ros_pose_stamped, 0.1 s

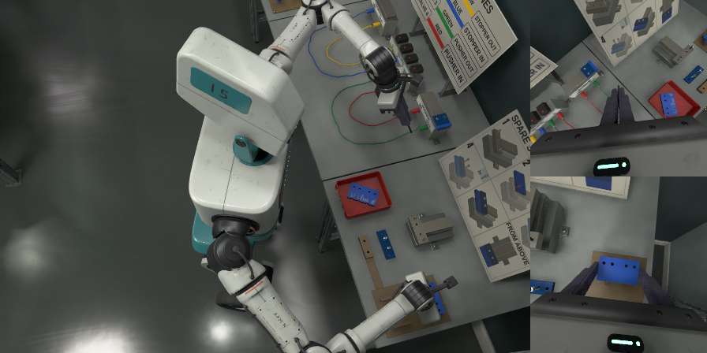R 605 -201 28, 38 17 -91, 40 -92 0, 92. L 469 283 201, 47 -9 -88, -19 -98 0, 4. Base. Camera 205 -489 1432, -9 39 -92, 99 17 -3
right_pose: {position: {x: 0.6052, y: -0.2012, z: 0.0280}, orientation: {x: -0.956, y: -0.200, z: -0.211, w: 0.046}}
right_gripper: {position: 0.0917}
left_pose: {position: {x: 0.4686, y: 0.2833, z: 0.2013}, orientation: {x: 0.964, y: -0.090, z: 0.248, w: 0.024}}
left_gripper: {position: 0.0043}
base: {forward: 0.0000, left: 0.0000, turn_left: 0.000}

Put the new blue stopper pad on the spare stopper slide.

right_gripper: {position: 0.0811}
left_pose: {position: {x: 0.4685, y: 0.2833, z: 0.2013}, orientation: {x: 0.964, y: -0.090, z: 0.248, w: 0.024}}
left_gripper: {position: 0.0004}
base: {forward: -0.0002, left: 0.0000, turn_left: 0.000}
